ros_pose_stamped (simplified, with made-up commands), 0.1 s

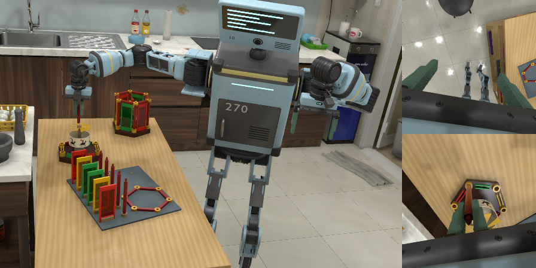R 61 -768 178, -1 0 -100, -24 97 0, 13. L 549 212 459, 0 0 -100, 0 -100 0, 110. Base. Camera 1977 6 1025, -91 -9 -41, -15 98 11
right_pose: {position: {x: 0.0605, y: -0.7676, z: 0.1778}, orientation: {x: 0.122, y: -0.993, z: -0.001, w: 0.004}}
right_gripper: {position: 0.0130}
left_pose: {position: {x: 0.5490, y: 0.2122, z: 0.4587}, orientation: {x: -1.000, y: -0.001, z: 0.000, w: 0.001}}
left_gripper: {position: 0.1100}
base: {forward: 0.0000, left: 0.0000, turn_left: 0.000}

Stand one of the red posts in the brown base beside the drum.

right_pose: {position: {x: 0.0605, y: -0.7676, z: 0.1758}, orientation: {x: 0.122, y: -0.993, z: -0.001, w: 0.003}}
right_gripper: {position: 0.0070}
left_pose: {position: {x: 0.5488, y: 0.2121, z: 0.4597}, orientation: {x: -1.000, y: -0.001, z: 0.000, w: 0.001}}
base: {forward: -0.0003, left: 0.0001, turn_left: 0.000}
